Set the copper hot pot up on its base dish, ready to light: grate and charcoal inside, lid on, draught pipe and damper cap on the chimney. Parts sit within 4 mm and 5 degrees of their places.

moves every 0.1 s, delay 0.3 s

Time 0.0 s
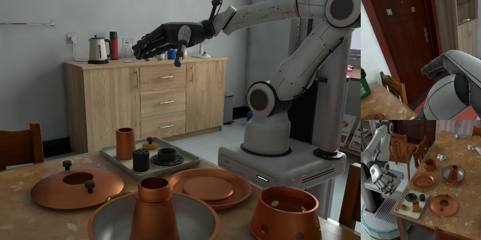C516 R483528545450561438415478547136t521485675i530648677m506649678r482650673l460647646e614492497

hold
B497502500
B488508500
B476516500
B466523500
B458528500
B453531501
B450533501
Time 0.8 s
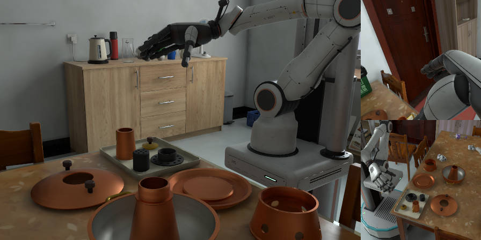C516 R491528546451561438414479547136t521485675i530648677m506649678r482650673l460647646e620492497

B450532500
B454530500
B460526500
B470520500
B480513500
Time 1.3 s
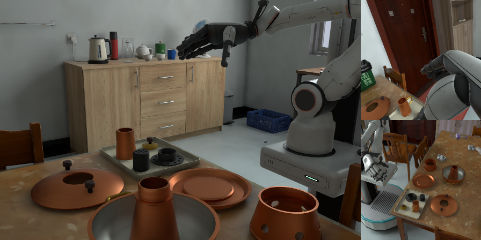C516 R526528547450561438415478547136t521484675i530648677m506649678r482650673l460647646e657492498

hold
hold
R497501500
hold
hold
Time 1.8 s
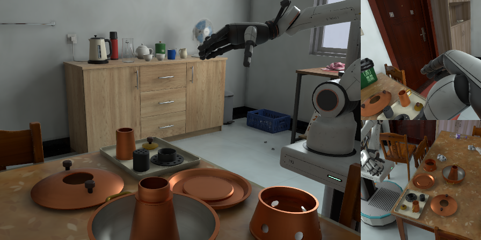C516 R537528547450561438415478547136t521484675i530648677m506649678r482650673l460647646e668492499

hold
Ri501500500r500491501l500499501
Ri502500500m502500500r500454496l502475509
Ri503500500m503500500r502414462l507431500
Rr503423433l510412463
Rr503459429l507439435
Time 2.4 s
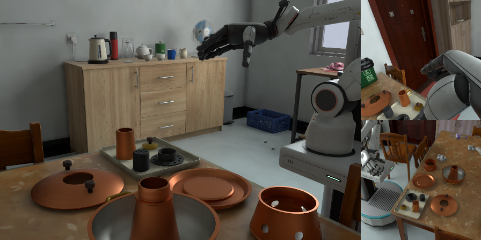C516 R537528547450561438415478547136t521485675i530648677m506649678r482644673l460646647e668492499

Ri501500500r501491459l503479442
Rr501499486l500500472
Rr500500497l501500496
R497500503499500499500r500500498l501500497
R492500508498500498500
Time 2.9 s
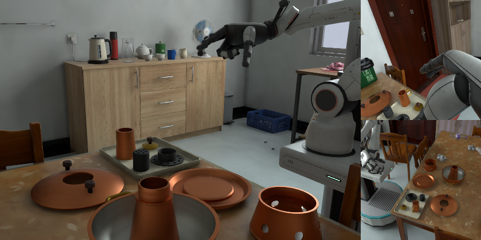C516 R537528547450561438415478547136t521484675i533648677m509649678r485557597l469555590e668492499

R484500515497500497500l500500497
R476501523495499495500l500500499
R469502528493499493500
R463504528492499491500
R463505520493498490500
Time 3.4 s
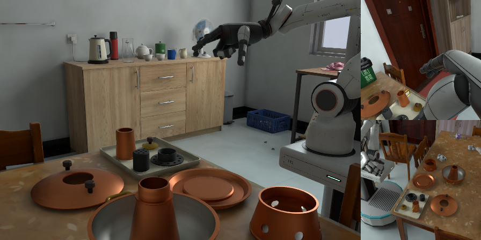C516 R531528553454560435413485547136t521484675i534648677m509649678r486557594l470555585e660483508

R470506497494496489500
R478506474494495489500
R486505459496493489500
R493504452498493489500
R498503448499493488500
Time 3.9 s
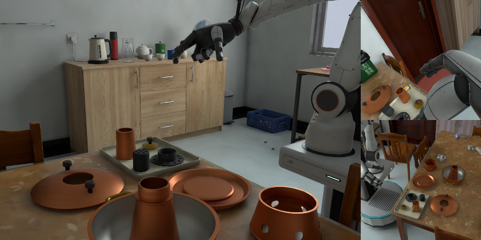C516 R515531558471559425409508541136t521484675i534648677m509649678r486557594l470555585e643474528

R501503449499494488500
R502504449500495486500
R504505450502496485500
R506504454504499485500
R508504457505501485500
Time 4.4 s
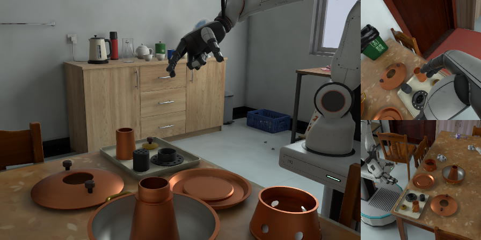C516 R514534528497560420410534528136t521484675i534648677m509649678r486557594l470555585e643473535

R508505458507502487500
R508505459508503489500
R510505458509504491500
R512505458509504492500
R514505455509503495500
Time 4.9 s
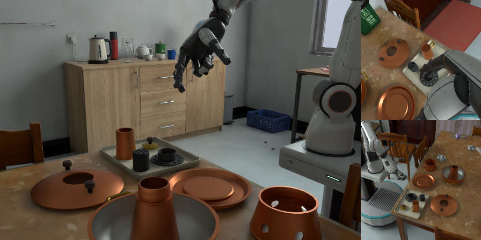C516 R518537506512567426422552534136t521484675i534648677m509649678r486557594l470555585e643473539

R516506453509503497500
R519506453508502499500
R521506454508501501500
R523507453508501502500
R524509453507502504500
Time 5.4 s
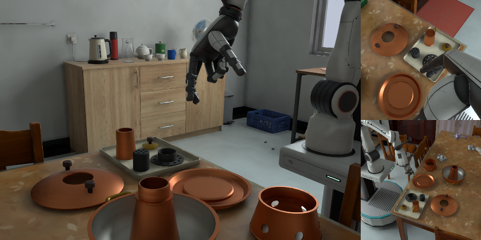C516 R528542480514579440430551551136t521484675i534648677m509649678r486557594l470555585e641473545

R524510455506503506500
R524511456505503508500
R524514456504502509500
R524516457503502510500
R523518457502502511500
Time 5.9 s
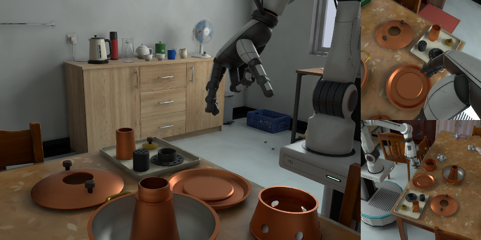C516 R540548455502588453429534561136t521484675i534648677m509649678r486557594l470555585e634472545

R521520458502501511500
R519524459501500510500
R517528460501499509500
R516532464502498508500
R514534470502498506500
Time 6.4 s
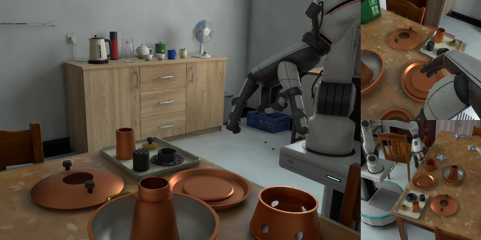C516 R552558431481589459426514566136t521484675i534648677m509649678r486557594l470555585e627472533

R511533479502499504500
R507528487502499503500
R505521493502498502500
R503513496
R501505499
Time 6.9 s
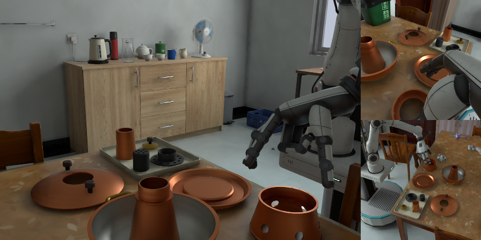C516 R558575417471589464424502565136t521484675i534648677m509649678r486557594l470555585e624476516

R500501501
hold
hold
hold
hold
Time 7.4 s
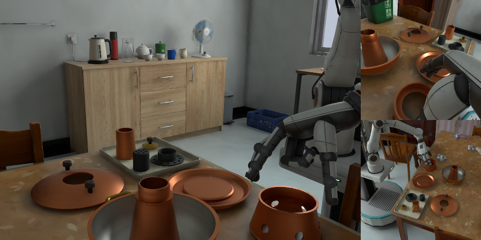C516 R559580415471589464423500564136t521484675i534648677m509649678r486557594l470555585e624477510

R500498502
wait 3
R500506501
R500514500
R500520500501500500500
R500522501t500502501i500498501m500498500
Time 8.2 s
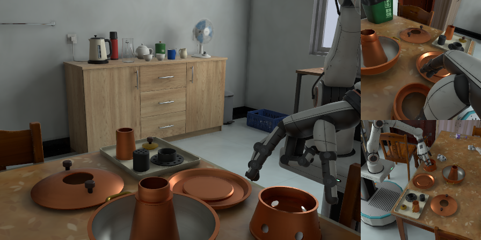C516 R559580415471589464423500564136t521484675i534648677m509649678r486557594l470555585e624477511

R500518502t500504501i500496501r500501499l501500499
R500511501t500502501i500498501
R500505501
hold
Rr500500501
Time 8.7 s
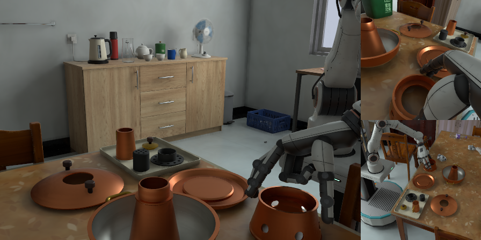C516 R559591415471589465423500564136t521487676i534645678m509647678r486557593l470555585e623480505

Rt500504501i500497500m500497500
Rt500510501i500492500m500492500
Rt500513500i500489500m500488500
Rt500510500i500489500m500488500
Ri500489500m500488500
Rt500504501i500499500m500498500r500500499
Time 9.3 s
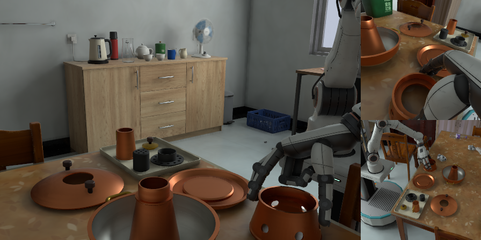C516 R559592415471589465423500564121t522496677i534638678m509640678r486557594l470555584e623480505

Rt500518502i500496501m500494500r500500496l500501497
Rt501532501i499492501m500490500l501500496
Rt501533500i499487501m500486499r500500496l501501496
Ri499486501m500484499r500500496l501501496
Rr500500496
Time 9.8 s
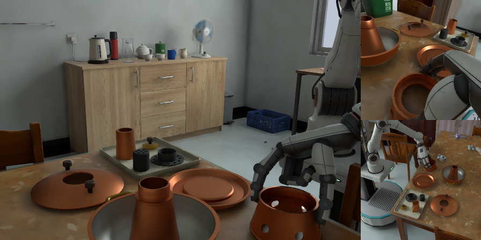C516 R559591415471589465423500564113t522500677i534633678m508635678r486557591l470556582e623480505

Rr500501496l500501497
Rt500531500i499486501r500501496l500501497
R500498501
R500491501r500501496l500501497
R499482502
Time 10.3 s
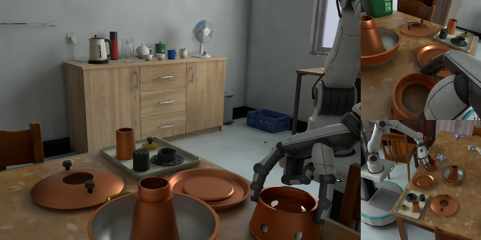C516 R559591415471589465423500564112t522501677i534632678m508635678r486557586l470557577e623480505

R494474508r499501497l500501497
R487472516
R478477528r499502498
R471485537
R467492542
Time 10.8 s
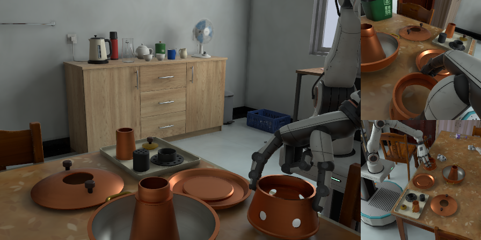C516 R556582418471589465423500564112t521501677i534632678m508635678r486559580l469559573e623477512

R466496543500501500500
R466500543
R466502543
R468504541
R471506537
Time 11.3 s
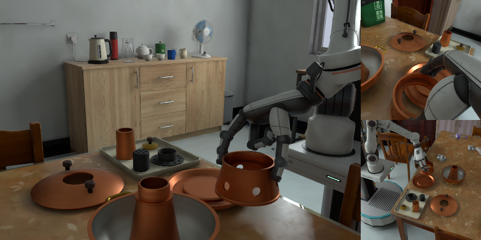C516 R540578437472589465423501563112t521501677i534632678m508635678r485560580l469559572e623474525

R476508531
R483510523
R491509513
R496507505t502531500r500501499
hold
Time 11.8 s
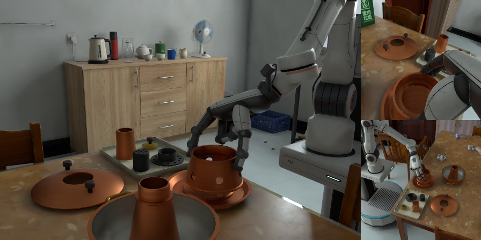C516 R524582457472589464423501563112t521501677i534632678m508635678r485560580l469559572e624473532

hold
hold
R501499501
hold
R500500501
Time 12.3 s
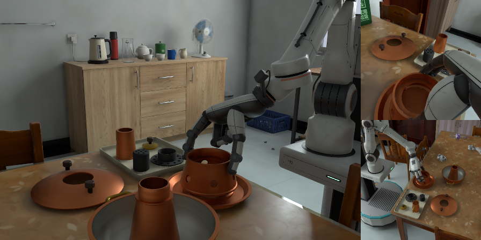C516 R522585459471589465423500564112t521501677i534632678m508635678r486561579l469559572e622473531

R500503500
R500507500
R500511501
R500510501500500501500
hold
R501500501
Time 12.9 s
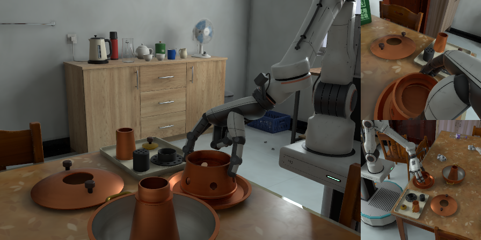C516 R522587459471589465423500564112t521501677i534632678m508635678r486561579l469559572e622473530

hold
R500500501500500500500
hold
Rt501515501i499493501m500492500
Rt500501500i500501500m500500501
R500499500t500499500m500501500
Rt500499500i500502500m500502500
Rt500498500i500502500
Rt500498500i500503500m500502500
Rt500492500i500504501m500508500r500500504l501498505
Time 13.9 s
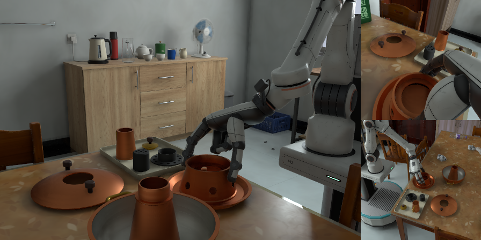C516 R522590459471589465423500564115t522499677i534634678m509637678r486561579l469559572e621473529

Rt499490499i500510500m500510500r500498505l500498505
R500498501t499491499m500507500r500497510l501497508
R501492501l501498506
R501484502i500502500r500500505l500500504
R500476502r500500503l501500502
R499470503t500504501i499497500m500498500r500499504l501500503
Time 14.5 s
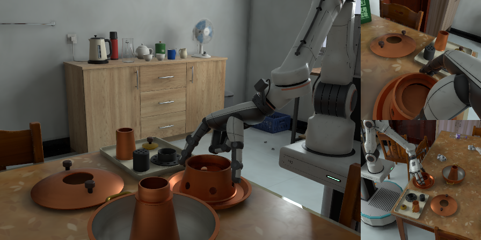C516 R522589459471589465423500564136t521487676i534646678m509647678r486558589l469556580e621473529

R494477512501503499500t500510501i499492500m500492500
R487487523501505498500t500514501i500490500m500488500
R481496534501507498500t500511500m500488500l500500501
R477500541502509498500t500509499i500493499m500488500
R476504545503510497500t500510500i500490500m500488500
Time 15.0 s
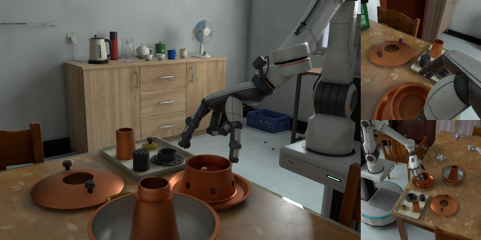C516 R519577464471590467426500567121t521496677i533637679m509640678r486557593l470556584e625472535

R475507546503510497500t500511500i500489500m500488500
R475508545502510498500t500512500i500489500m500488500
R476509544503511498500t500509500i500490500m500495500
R477511543503511498500t500502500i500496500m500495500
R478512539503509498500t500502500i500496500
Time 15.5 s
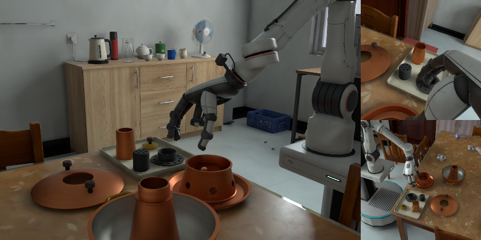C516 R507579486471592474437502577091t521511677i534624678m509623678r486557594l470555585e623472535

R483512531503508499500t500504500m500496500r500500499l501500499
R487511524502506500500t500500499i500499500m500499500r500501500l501500500
R493510515502504500500t500503500i500498500m500497500
R497507507502503500500t500499500i500499500m501500500r500500501
R499503503
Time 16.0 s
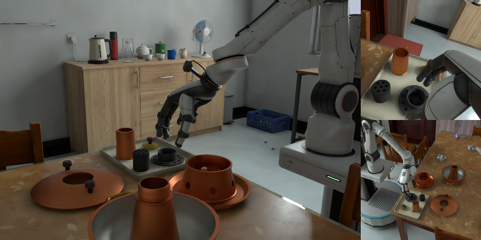C516 R495586507472594482451502587075t522519677i533616678m508615678r486557593l470555584e613474532

Rm500501500
hold
hold
R500500500
R500501500
R500504500
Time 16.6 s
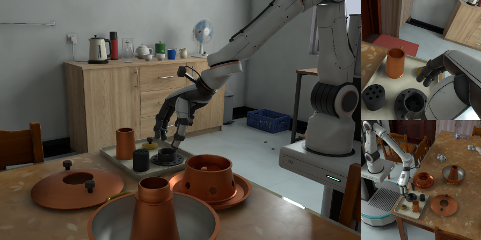C516 R494588509471595485453500588076t522518677i533615678m509615678r486557594l470555585e611475531

R501509499499501500500
R501515499
R500519500t500502500i500498500m500498500
R500515501t500504500r500500499
R501510501t500502500
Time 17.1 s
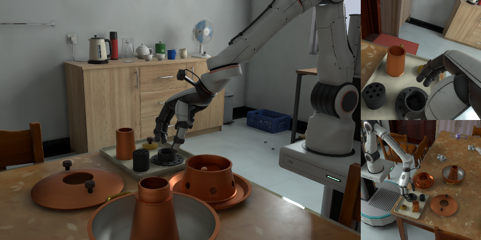C516 R494592509471595484454501589076t522518677i533615678m509615678r486557594l470555585e609475530

R501504500t500504500i500498500m500498500
R501501500t500499500i500499500m500499500
hold
Rt500501500i500498500m500498500
Rt500505500i500495500m500495500
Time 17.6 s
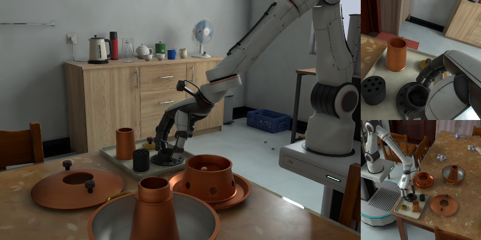C516 R494598509471594484454501589070t522522677i533613678m509612678r486557593l470555585e606476529

Ri500495500m500495500
Rt500504500i500494500m500495500
Rt500504500i500494500m500495500
Rt499504500i500494500m500495500
Rt499504500i500494500m500495500
Rt500504500i500499500m501500500
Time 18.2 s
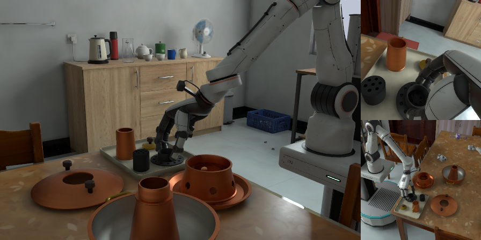C516 R494598509471595484454501589060t522525677i533607678m509607678r486557593l470555585e606476529

Ri500497499m500498499
Rt501515497i499492498m500493498r500501497l500500497
Rt502525494i499486497m499487496r500500496l500500496
Rt502530492i498484496m499485495r500500496l501500496
Rt502530492i498483496m500484495r500500496l501501496
Rr500500496l501501496
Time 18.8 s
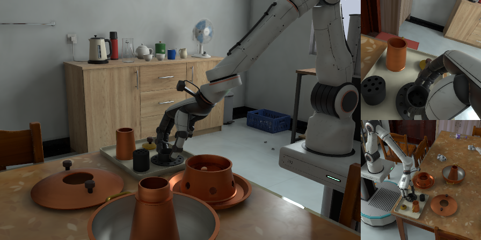C516 R494598509471595484454501589051t521530677i534601678m509603678r486557593l470556584e606476529

Rr500501496
Rr500501496l500501497
hold
Rr499501496l500501497
hold
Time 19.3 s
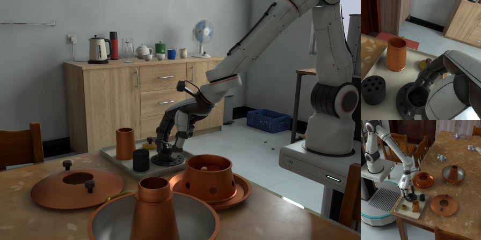C516 R494598509471595484454501589049t521531676i534600678m509601678r486557586l470557577e606476528

Rr499501497l500501497
R501498500
Rr500502498l500501499
hold
hold
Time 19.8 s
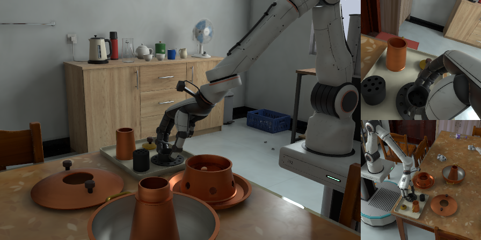C516 R494598509471595484454501589049t521531676i534600678m509601678r486559580l469559573e606476528

R501492500
R502484498
R504474494
R507468488
R513468478
R518471468
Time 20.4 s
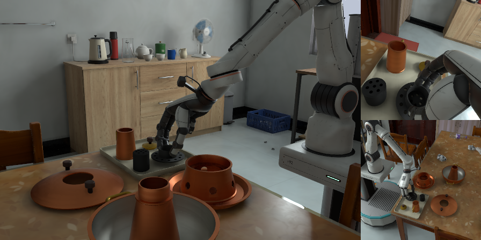C516 R494592507471594484454501589049t521531676i534600678m509601678r486560580l469559572e609475530

R521475462
R522478460
R522482459
R523485458t504530493m499485496r499501499
R523488458
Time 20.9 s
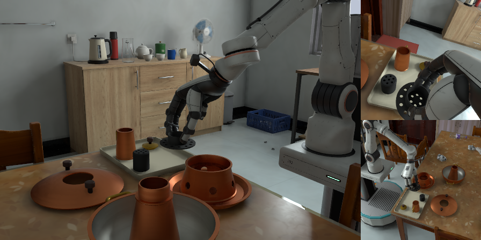C516 R504577490471594485454500589049t521531676i534600678m509601678r486560580l469559572e617474530

R523490458
R522495459
R520500464
R516506472
R510510482498500500500
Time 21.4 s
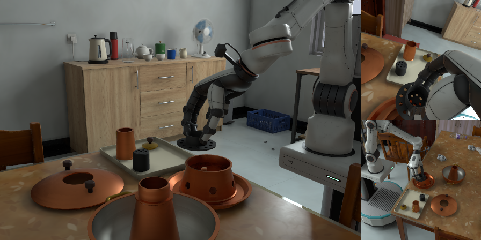C516 R516571470471594485454500589049t522531677i533600678m509601678r485561579l469559572e617474526

R505510491
R502507498
R501503501
hold
hold
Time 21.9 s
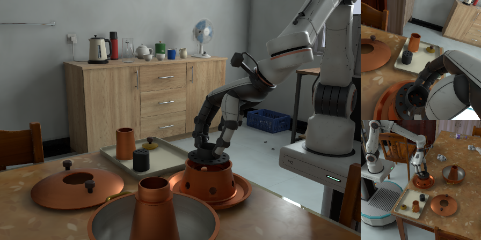C516 R522576458470594484454501589049t522531677i533600678m509601678r485561579l469559572e615476519

R500503501501499498500t502530492i499485497
R500509502502500498500
R500513502501500499500
R501515501
R501512501500500500500
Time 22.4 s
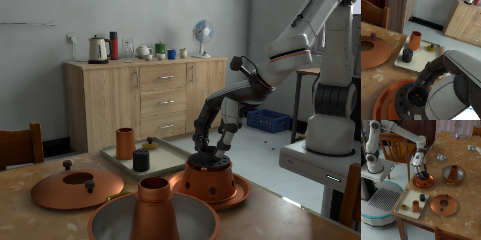C516 R522579458473595485454501589049t522531677i534600678m509601678r485561579l469559572e614476518

R500507501
R500502501
hold
hold
Rt501516497i499492499m500493498
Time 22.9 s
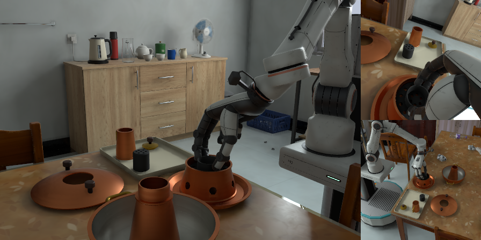C516 R522584458473595486454500589049t522531677i534600678m509601678r485561579l469559572e612477516

R500500502t499500500i500499500m500499500
Rt500499500i500501500m500501500
Rt500499500i500502500m500502500
Rt500499500i500503500m500503500
Rt500499500i500503500m500504500
Rt500495500i500507500m500509500r500500504l501498504
R501494501m500510500r500498505l500498504
R501486501t499497500i499504500m500511501r500497510l501497508
R499478501l501498506
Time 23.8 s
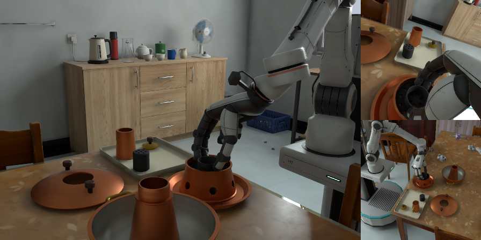C516 R522584458473595486454500589055t522527677i534604678m509602677r485561579l469559572e612477516

R496474503t499501500m500499500r500500505l501500505
R488479510499500502500t500501500r500500503l501500502
R478489518499500503500m500497500r500500503l501500503
R469498525498499503500
R464501529498500504500r500500502
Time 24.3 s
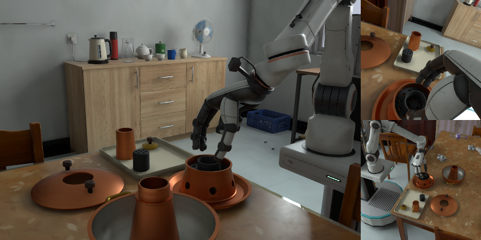C516 R521576459473595485454500589066t521523677i534609678m509612678r485558590l469556581e614476518

R462503531498500505500
R462506531498500506500r500499501
R462508531497500506500
R462508530497500506500
R465509529498501505500
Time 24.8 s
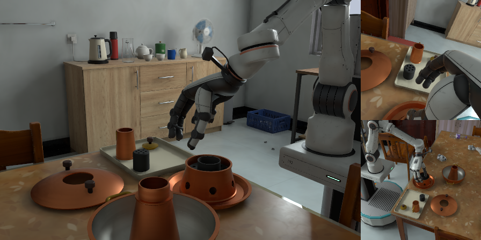C516 R501574473467592481453501588064t521524677i534609678m509609678r486558593l470556584e611476523

R469511526499501505500
R474511521499500505500
R481510516499500504500
R488509511499501503500
R495507505
